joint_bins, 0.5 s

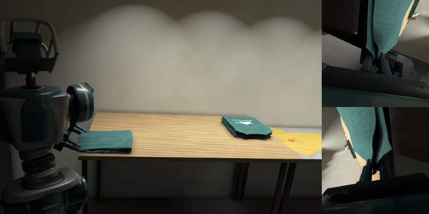R joints 90 28 -136 73 -90 107 -103, 413 -392 21, -48 -75 -46, 25 38 -89, 17. L joints 52 -4 -91 82 -76 41 29, 218 -269 22, -48 -75 -45, -24 -38 89, 16. Torso joints 399. Base. Camera -1127 273 695, 74 -62 -28, -63 -78 7

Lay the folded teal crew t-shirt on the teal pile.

125 125 129 123 128 127 127 14 126 129 129 126 130 129 123 13 128 128 128 128
